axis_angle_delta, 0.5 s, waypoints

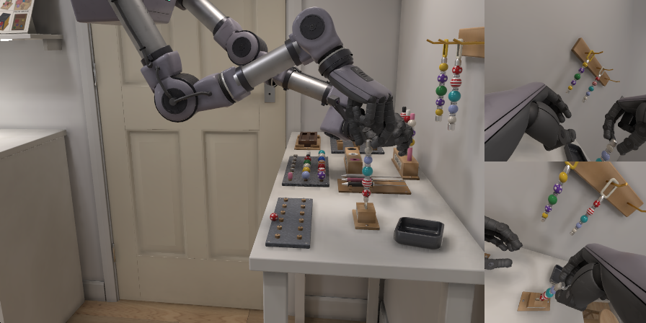R 569 -294 161, 0 1 -100, 91 -41 0, 17, tips 15 31 125, 22 63 125, 5 62 125, -11 40 65, -27 38 58. L 619 -186 142, 0 -98 -19, -95 6 -29, 21, tips 15 -29 125, 22 -65 126, 5 -65 125, -12 -65 122, -32 -65 109. Base. Camera 481 -1140 338, -17 95 -25, 99 17 -2

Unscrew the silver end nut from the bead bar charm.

right position: 0.1 0.2 -0.1; rotation: 0.00 0.01 -1.00 63.1; gripper: 0.9; thumb: 0.0 0.6 0.0; index: 0.0 -0.5 0.0; middle: 0.0 -0.4 0.0; ring: 0.0 0.0 0.0; little: 0.0 0.0 0.1
left position: 0.0 0.0 0.0; gripper: 2.0; thumb: 0.0 -0.1 0.0; index: 0.0 0.1 0.0; middle: 0.0 0.0 0.0; ring: 0.0 0.0 0.0; little: 0.0 0.0 0.0
base: 0.0 0.0 0.0
